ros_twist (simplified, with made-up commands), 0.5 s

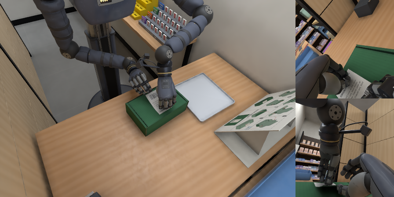R 429 6 113, 92 8 -37, 37 -43 82, 20, tips 15 29 124, 21 65 125, 4 64 125, -12 65 122, -28 67 109. L 520 13 92, 9 1 -100, -88 47 -8, 0, tips 14 -45 124, 21 -53 125, 4 -51 125, -13 -51 122, -28 -53 109. Base. Camera 856 -308 734, -50 36 -79, 54 84 4

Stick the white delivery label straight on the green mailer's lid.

right_twist: {linear: {x: -0.058, y: -0.005, z: 0.006}, angular: {x: -0.02, y: 0.05, z: 0.02}}
right_gripper: {position: 0.029}
right_thumb: {thumb_x: 0.001, thumb_y: -0.008, thumb_z: 0.000}
right_index: {index_x: 0.000, index_y: 0.009, index_z: 0.000}
right_middle: {middle_x: 0.000, middle_y: 0.008, middle_z: 0.001}
right_ring: {ring_x: 0.000, ring_y: 0.009, ring_z: 0.000}
right_little: {little_x: 0.000, little_y: 0.009, little_z: 0.000}
left_twist: {linear: {x: 0.000, y: 0.000, z: 0.000}, angular: {x: 0.00, y: 0.00, z: 0.00}}
left_gripper: {position: 0.000}
left_thumb: {thumb_x: 0.000, thumb_y: 0.000, thumb_z: 0.000}
left_index: {index_x: 0.000, index_y: 0.000, index_z: 0.000}
left_middle: {middle_x: 0.000, middle_y: 0.000, middle_z: 0.000}
left_ring: {ring_x: 0.000, ring_y: 0.000, ring_z: 0.000}
left_little: {little_x: 0.000, little_y: 0.000, little_z: 0.000}
cmd_vel: {linear: {x: 0.000, y: 0.000}, angular: {z: 0.000}}
